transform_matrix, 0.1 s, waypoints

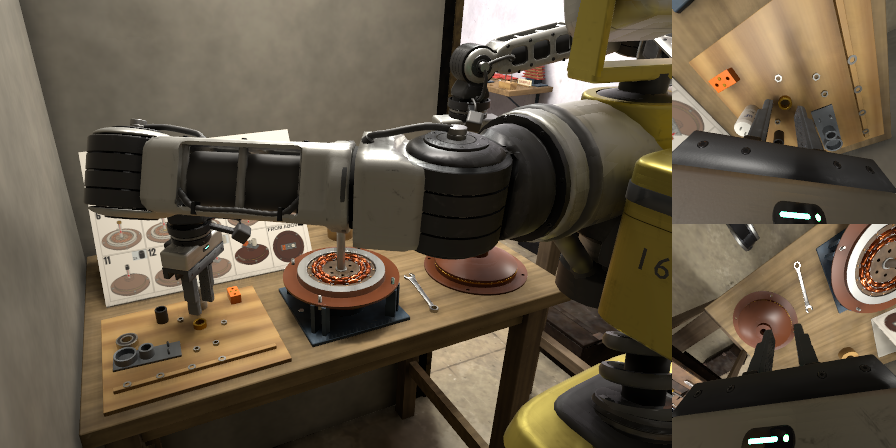R 391 -105 223, 0 1 -100, 38 93 1, 28. L 492 362 61, 0 0 -100, -70 71 0, 32. Base. Camera -254 493 542, 80 -42 -42, -47 -88 -1
right matrix: -0.925 0.380 -0.001 0.391 0.380 0.925 0.009 -0.105 0.004 0.008 -1.000 0.223; gripper: 0.028
left matrix: -0.712 -0.702 -0.004 0.492 -0.702 0.712 -0.002 0.362 0.004 0.001 -1.000 0.061; gripper: 0.032
base: 0.000 0.000 0.000

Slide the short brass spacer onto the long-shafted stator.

right matrix: -0.929 0.370 0.005 0.398 0.370 0.929 0.003 -0.140 -0.004 0.004 -1.000 0.212
left matrix: -0.710 -0.704 0.000 0.493 -0.704 0.710 0.004 0.369 -0.002 0.003 -1.000 0.049
